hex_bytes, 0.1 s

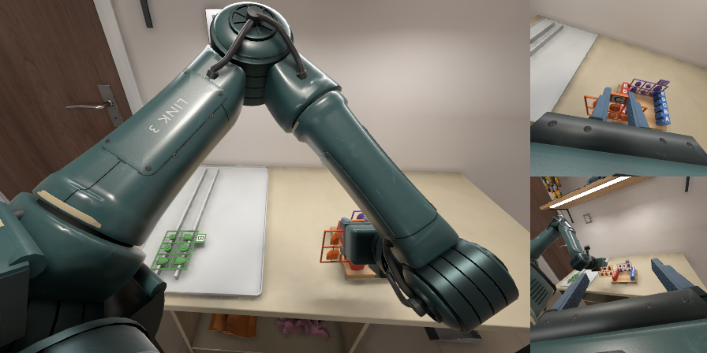R 392 140 -55, -26 7 96, 97 -1 26, 110. L 165 305 287, -1 55 84, 100 -1 2, 27. Base. Head 35 35. Camera 482, 0 57 82, 100 0 0

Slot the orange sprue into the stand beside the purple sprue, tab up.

8008008008008008000008098208108028107FFC51800800800800800
